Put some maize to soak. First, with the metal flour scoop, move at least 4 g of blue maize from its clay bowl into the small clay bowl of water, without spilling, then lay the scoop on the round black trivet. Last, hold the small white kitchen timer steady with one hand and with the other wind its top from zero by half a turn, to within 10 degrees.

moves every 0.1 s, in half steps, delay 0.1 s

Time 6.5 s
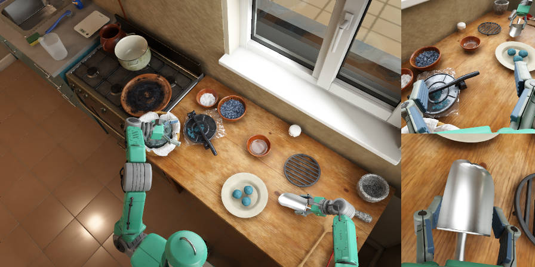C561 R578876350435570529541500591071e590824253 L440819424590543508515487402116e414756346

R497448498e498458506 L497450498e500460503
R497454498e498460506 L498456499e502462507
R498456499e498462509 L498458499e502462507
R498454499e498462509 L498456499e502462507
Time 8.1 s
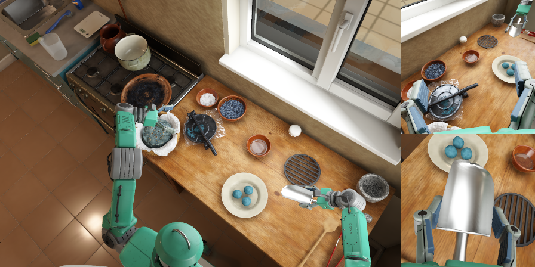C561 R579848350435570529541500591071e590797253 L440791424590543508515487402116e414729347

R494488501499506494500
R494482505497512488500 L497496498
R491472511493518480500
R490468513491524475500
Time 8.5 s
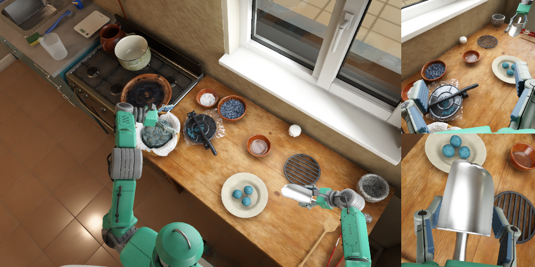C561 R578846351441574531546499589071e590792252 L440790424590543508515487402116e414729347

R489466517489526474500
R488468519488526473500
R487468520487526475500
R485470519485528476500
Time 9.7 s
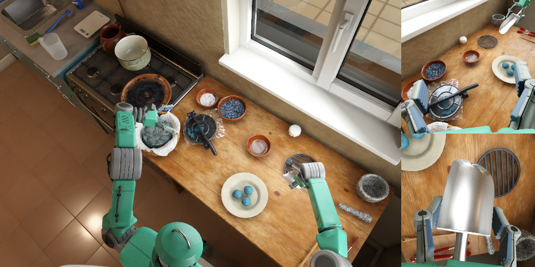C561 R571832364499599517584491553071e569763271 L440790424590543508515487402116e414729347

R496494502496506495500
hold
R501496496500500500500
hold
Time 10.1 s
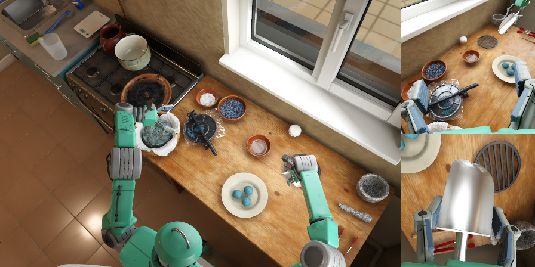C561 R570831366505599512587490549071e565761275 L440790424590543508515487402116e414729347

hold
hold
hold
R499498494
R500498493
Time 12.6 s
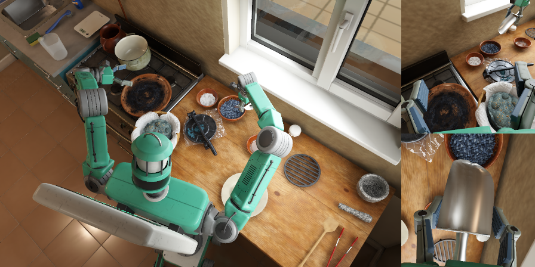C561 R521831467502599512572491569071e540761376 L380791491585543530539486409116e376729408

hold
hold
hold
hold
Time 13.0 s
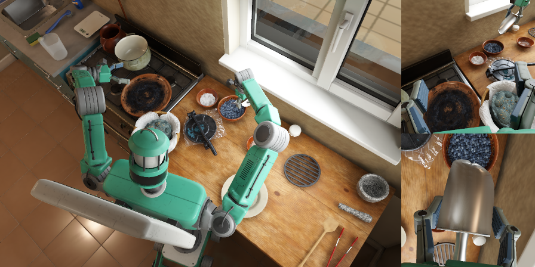C561 R520831469501599513571490570071e540761380 L379790492585543531540487409116e375728410

hold
hold
hold
hold
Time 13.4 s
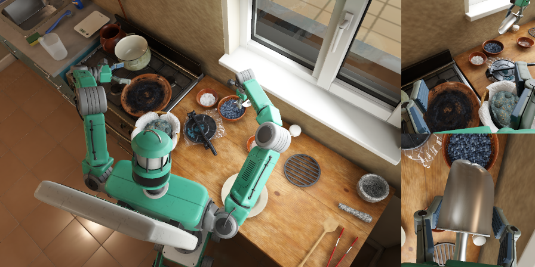C561 R520831470501599513571491570071e538761381 L379790492585543531540486409116e374729411

R502496497
hold
R500502497498502499500 L502496497
R494520498494504495500
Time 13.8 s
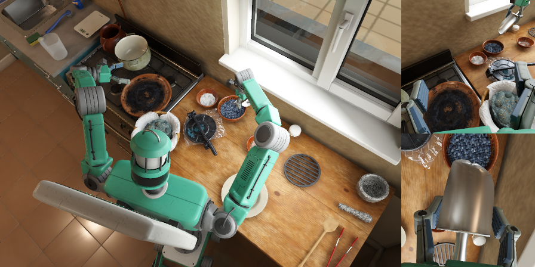C561 R519831470501599513571490570071e538762381 L378790492585543531540486409116e374729411

R490542503487508490500
R487568507481512485500
R485578509478512483500
R487576507481508485500
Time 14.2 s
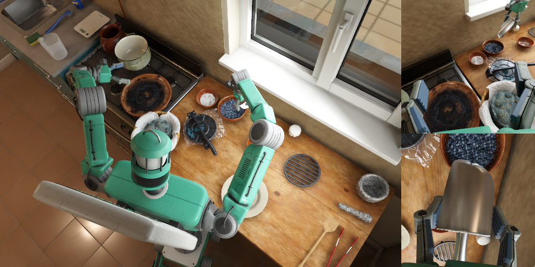C561 R517842471509600501575492566071e529769390 L379790492585543531540487409116e374729411

R490562507486504489500
R494550505490500493500
R495542504
R496536505
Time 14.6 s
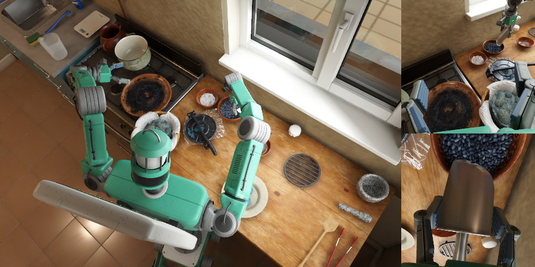C561 R515854473516598491576493565071e523777396 L378790493585543531540486409116e374729411

R496532505503500502500
R495528506510500507500
R493528510519500512500
R491526511527500518500
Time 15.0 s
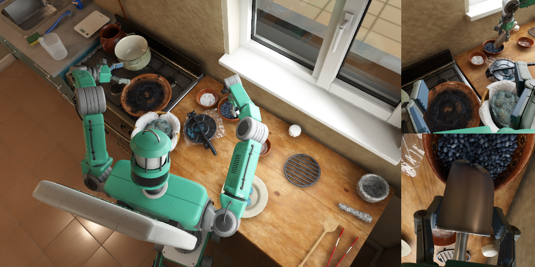C561 R514861475514599494576493565071e523782398 L378790492585543531540487409116e374729411

R493522510531500522500
R495518506535500524500e558494471
R497514500535500524500e558492467
R501508496535500524500
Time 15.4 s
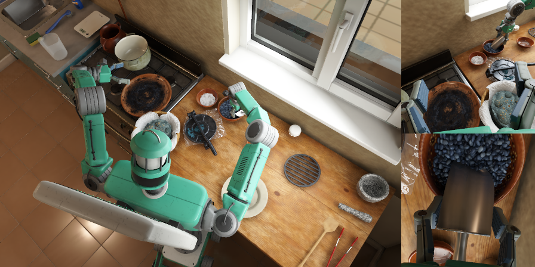C561 R513866477501599514577490563071e533780393 L379790492585543531540487409116e374729411

R502500494533500526500
R505492491533500526500
R507488488535500524500
R508484486533500523500
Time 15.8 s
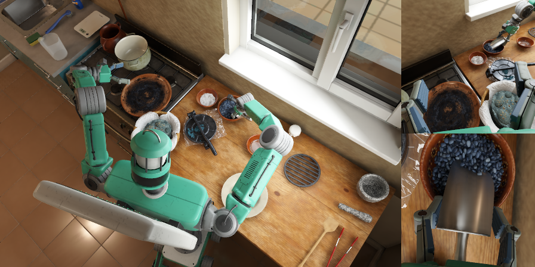C561 R513867476484592537579489560071e546778384 L379790492585543531540486409116e374729411

R509484485533498523500
R511482483533500523500
R511484483533500523500
R508480483533500523500
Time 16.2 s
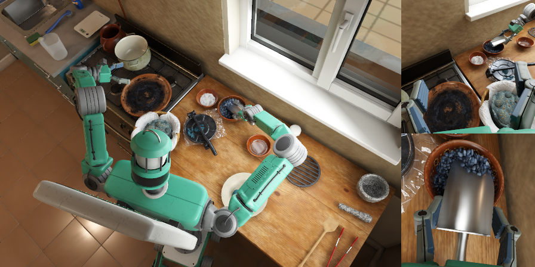C561 R515865474471576557581488557071e557779374 L379790492585543531540487409116e374729411

R508480483533500523500
R507478485533500523500
R504476485533500523500e558586444
R503474487533500523500e558616441
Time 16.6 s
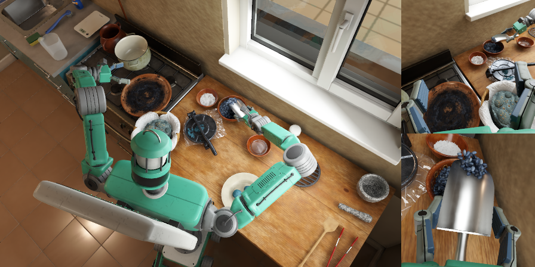C561 R517861471460555573583488555071e566784365 L379790492585543531540487409116e374729411

R506470489535500524500e544610443
R503464492535500524500
R495468494530498523500
R492472497522498517500
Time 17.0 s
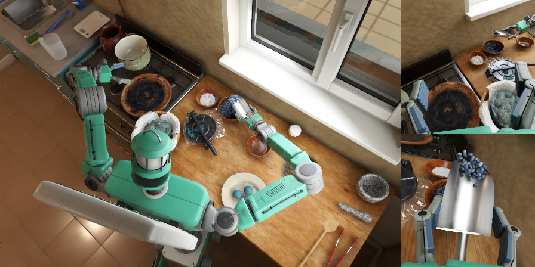C561 R519855470452526584585490552071e576805353 L379790492585543531540487409116e374729411

R494482498515500509500
R495488496
R495494496
hold
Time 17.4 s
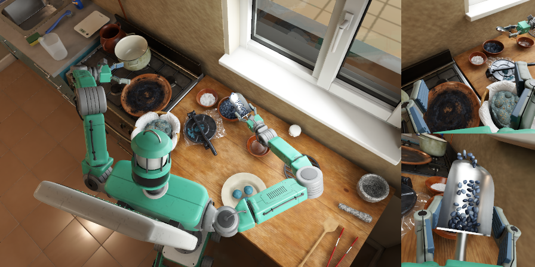C561 R518852469451515586586490551071e576807353 L379790492585543531540487409116e374729411

hold
hold
hold
R496496499
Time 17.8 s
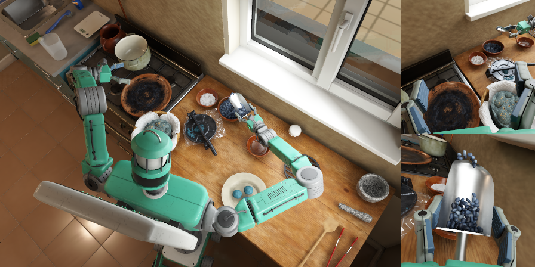C561 R518852469451515586586490551071e576807353 L379790492585543531540487409116e374729411

R492496501
hold
hold
hold
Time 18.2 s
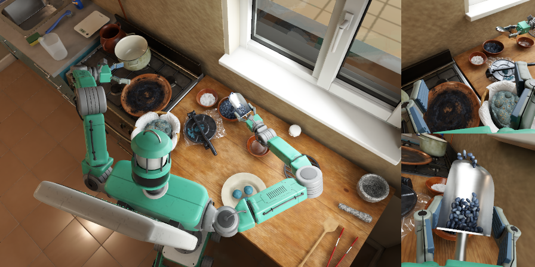C561 R518852470451515586586490551071e576807353 L379790492585543531540487409116e374729411

R500496493
R505494486500498500500
R514494475500496500500
R521494463498494499500
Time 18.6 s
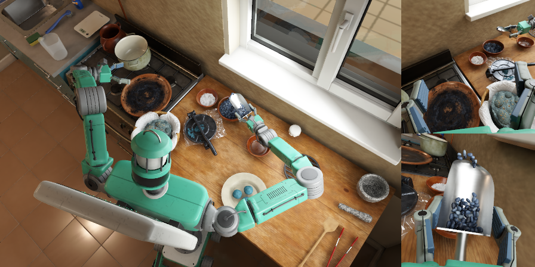C561 R519852468450515585585490552071e576807352 L379790492585543531540487409116e374729411

R529494449498494499500
R537494442498492499500
R542494436498492499500
R543494434497492498500
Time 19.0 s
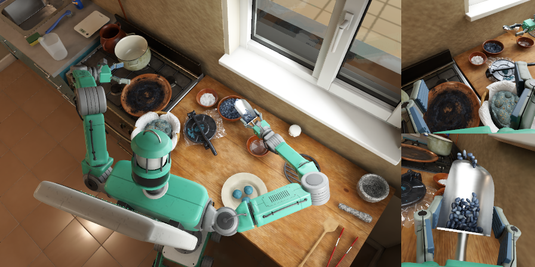C561 R527852456446517582582490556071e580800342 L379790492585543531540487409116e374729411

R541496433497492498500
R540498435497490498500
R542500436498490496500
R542498436498490496500
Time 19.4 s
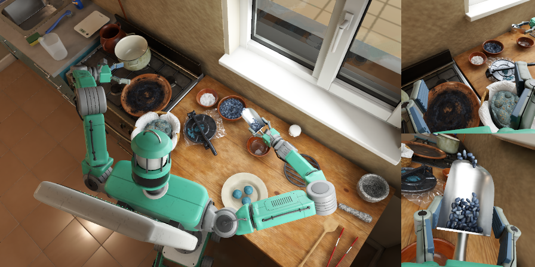C561 R536852443441520579578490561071e582793331 L379790492585543531540487409116e374729411

R543498434497490498500
R543500434498490499500
R542502436498492499500
R542502436498492496500
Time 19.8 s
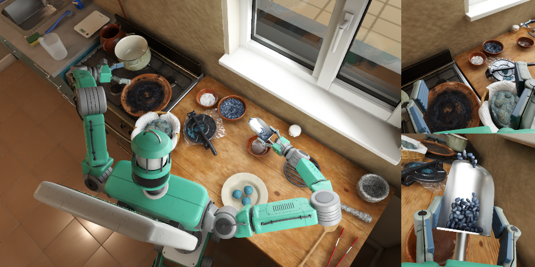C561 R544853431437521575575490566071e582791323 L379790492585543531540487409116e374729411

R543502437498492496500
R541502440498492496500
R535502448498492499500
R526500457498494499500
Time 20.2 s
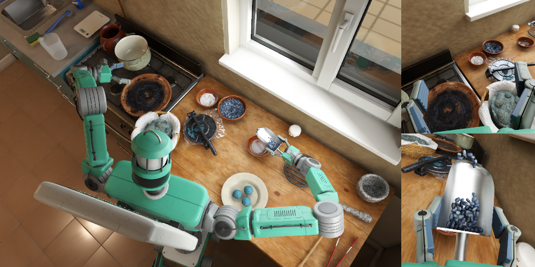C561 R554855417433524570570490570071e582790312 L379790492585543531540487409116e374729411

R518498471498496499500
R509496482
R503496492501498498500
hold
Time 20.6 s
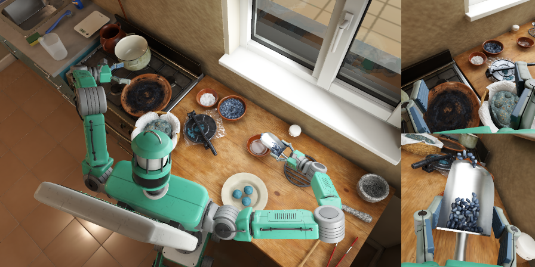C561 R557855413432525569569490572071e582790309 L379790492585543531540487409116e374729411

hold
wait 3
R498494496
hold
hold
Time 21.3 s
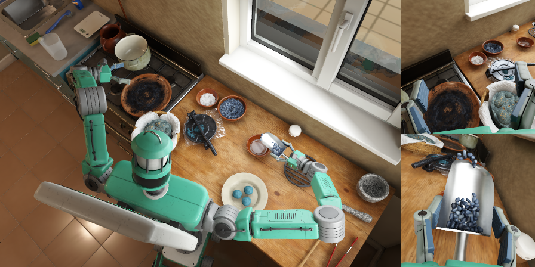C561 R557855413432525569569489572071e582790309 L379790492585543531540487409116e374729411

hold
hold
Re503520490
Re504538478
Re504544475
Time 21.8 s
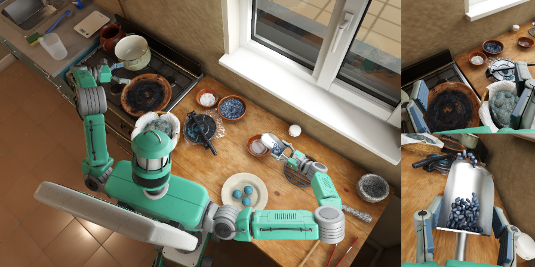C561 R557855413432525569569489572071e582791308 L379790492585543531540487409116e374729411

Re502536481
Re501530486
Re501530488
Re500522493
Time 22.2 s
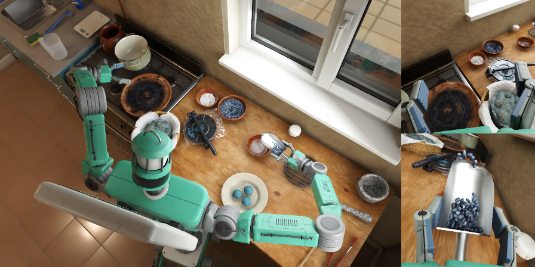C561 R557855413432525569569489572071e583801301 L379790492585543531540487409116e374729411

R498504496497500498500
R500518497493500492500e502504507
R501530496487500485500e500492513
R502540494480500477500e502488514
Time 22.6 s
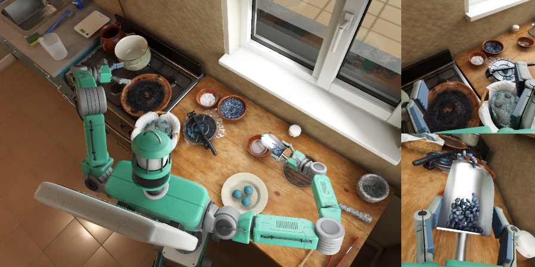C561 R558858413433529568568489572071e583802301 L379790492585543531540487409116e374729411

R501528496478500473500e500478513
R498514496475500471500e499462517
R497498498476500469500e497444523
R497490498476500469500
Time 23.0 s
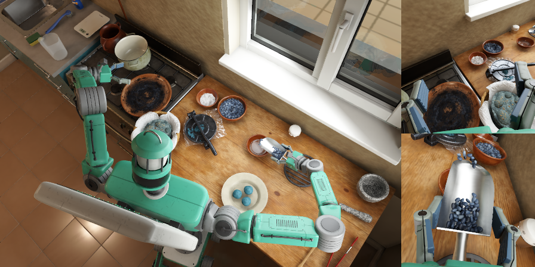C561 R558864412441552561566489574071e583795304 L379790492585543531540487409116e374729411

R497488498475500471500
R496486499473500469500
R494484501473500469500
R490484503473500469500
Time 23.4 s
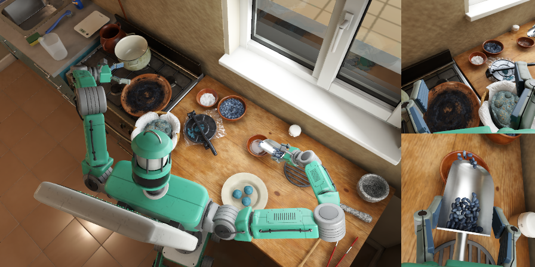C561 R558863412452571551564488576071e580781311 L379790492585543531540487409116e374729411

R488482506475500471500
R487478507476500469500e440406585
R485476509476500469500e429414586
R483476509475500471500
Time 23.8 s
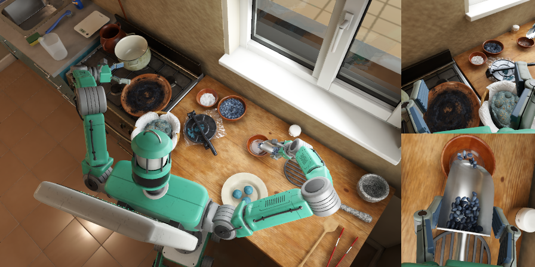C561 R557860414470588537562489578071e570758327 L379790492585543531540487409116e374729411

R481478511475500471500
R481478511475498471500
R480478513475498471500
R479478514475500471500
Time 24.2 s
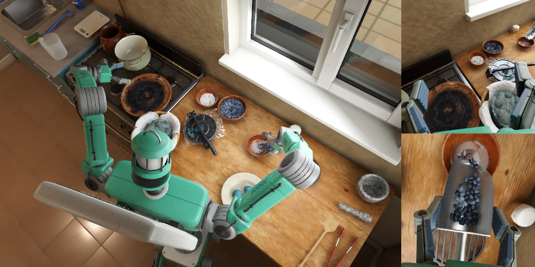C561 R553855416493598517558490581071e546740349 L379790492585543531540487409116e374729411

R475480516475500471500
R474480518475500471500
R475480519476500469500e401498573
R475482519476500469500
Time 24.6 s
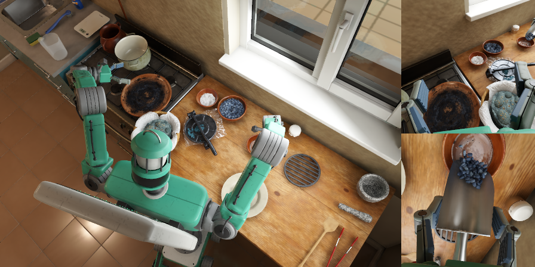C561 R549852420511599501557493582071e529736362 L379790492585543531540487409116e374729411

R474486518475500471500
R474488518475500471500
R474490518475500471500e428534558
R474492521475500471500e437542555
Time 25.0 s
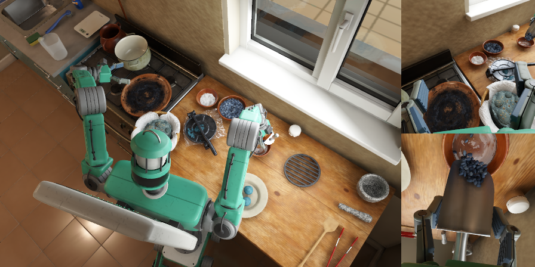C561 R543850425535592481556496583071e505741377 L379790492585543531540487409116e374729411

R474494521475500471500e439548554
R474496521475498471500e453552552
R474496518476498469500e475554546
R477498517476500469500e490560545
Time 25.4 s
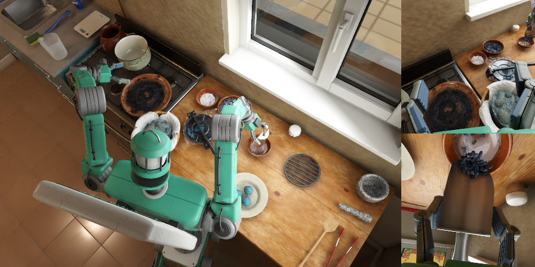C561 R537849429553577466555499584071e495750387 L378790493585543531540487409116e374729411

R478504519475500471500e496568548
R477506520476500472500e498576549
R477506517476500472500e493578545
R478506516476500472500e480580540
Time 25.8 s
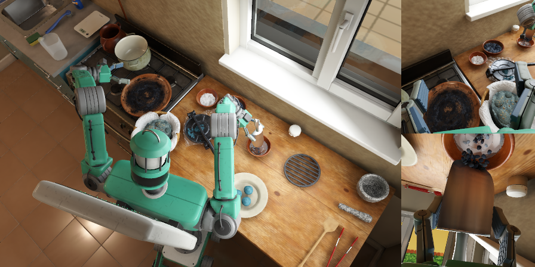C561 R533850434566560455555502584071e495760394 L378790492585543531540487409116e374729411

R483504512483500477500e474570533
R487502507488500483500e479552521
R496496499496500495500
R506494492502500504500
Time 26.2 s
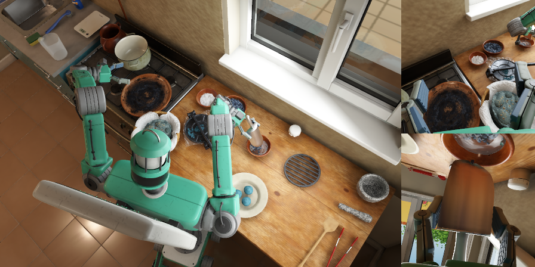C561 R528851437575541448556504583071e490773400 L378790493585543531540486409116e374729411

R515486487512500514500
R522482481519500522500
R525478477524500528500
R525480474525500529500
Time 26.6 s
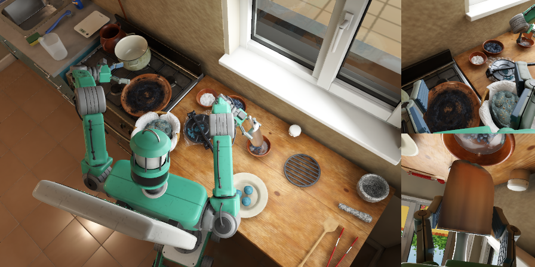C561 R531849435570553452555503584071e496761395 L378790493585543531540486409116e374729411

R527480475525500529500e564436453
R527480475525500529500
R528480476524500531500
R527482475524500531500
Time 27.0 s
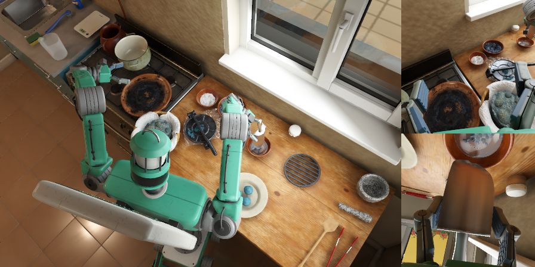C561 R537845430556574464554499584071e509747383 L379790492585543531540486409116e374729411

R525482477524502528500
R523480477524502528500
R519478482524500528500e577476433
R513476487525500529500
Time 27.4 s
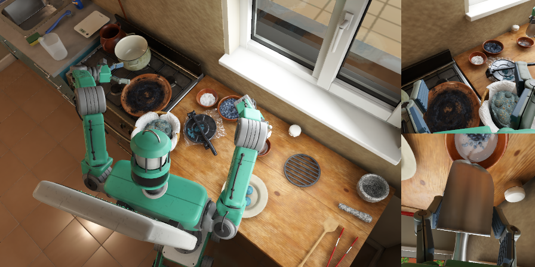C561 R541843426541588476555497583071e520740373 L379790492585543531540487409116e374729411

R514482488525500529500
R517490485525500529500
R519502482524500528500
R519510482524500528500
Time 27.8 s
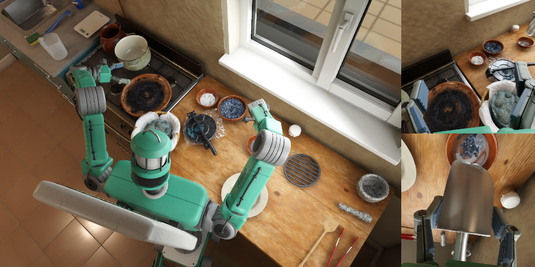C561 R544840424521597493556493582071e535737357 L378790492585543531540487409116e374729411

R518514483524500528500e584532436
R515514484525500529500e586540435
R514514485525500529500e580546435
R514516485525500529500
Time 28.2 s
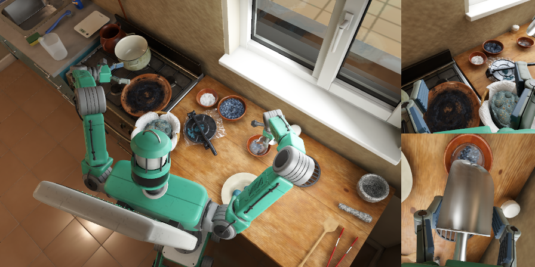C561 R548843421501599511558491581071e552742343 L379790492585543531540487409116e374729411

R511518486524500528500
R513518487524500528500
R511518489524500528500
R509518489525500529500
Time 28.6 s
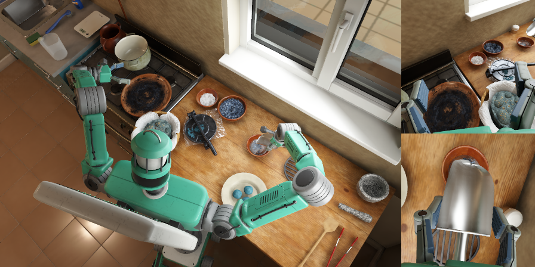C561 R551848418478593530560489579071e570758325 L379790492585543531540487409116e374729411

R505516491522500524500
R502510494515500517500e531562466
R498504499507500508500e517536485
hold
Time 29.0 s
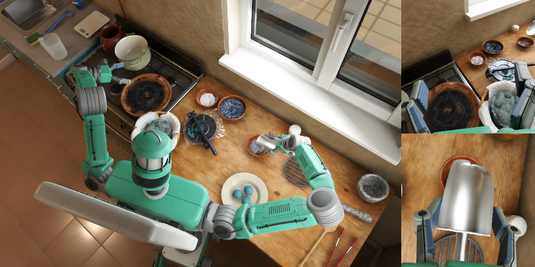C561 R553851417464584541562488578071e576769317 L379790492585543531540487409116e374729411

hold
R497494498500500500500
hold
hold
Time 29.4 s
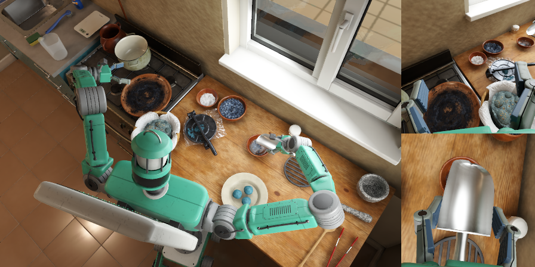C561 R553852417463583542562488577071e577771316 L379790492585543531540487409116e374729411

B500497495
B500488483
B501476467
B501464452
